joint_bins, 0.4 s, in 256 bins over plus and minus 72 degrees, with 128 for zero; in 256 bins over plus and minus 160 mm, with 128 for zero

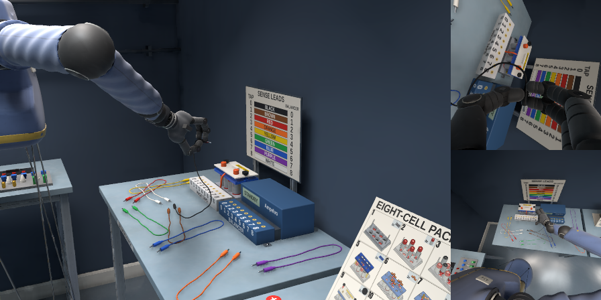R joints 97 76 -127 134 -2 -33 87, 693 -281 290, 76 37 -54, 48 23 84, 2, tips 0 -14 159, 15 9 160, -15 12 161. Torso joints 930. Base. Camera 88 -1854 690, 39 88 -25, 91 -41 -2

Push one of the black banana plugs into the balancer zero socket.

105 123 124 114 178 148 166 0 128 128 128 128 128 128 128 128 128 128 128 128 128
